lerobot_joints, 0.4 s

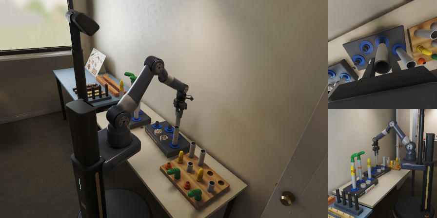R joints 11 46 76 0 58 9, 558 -96 266, -1 0 -100, -34 -94 1, 37. Torso joints 585. Base. Camera -616 -822 1085, 70 52 -49, 63 -77 8
{"j1.pos": 10.9, "j2.pos": 46.0, "j3.pos": 76.2, "j4.pos": -0.2, "j5.pos": 58.5, "j6.pos": 9.0, "grip.pos": 34, "t1.pos": 584.6, "forward.pos": 0.0, "left.pos": 0.0, "turn_left.pos": 0.0}

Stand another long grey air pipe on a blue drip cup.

{"j1.pos": 10.8, "j2.pos": 47.3, "j3.pos": 76.7, "j4.pos": -0.2, "j5.pos": 56.6, "j6.pos": 9.1, "grip.pos": 25, "t1.pos": 584.6, "forward.pos": 0.1, "left.pos": 0.1, "turn_left.pos": 0.0}
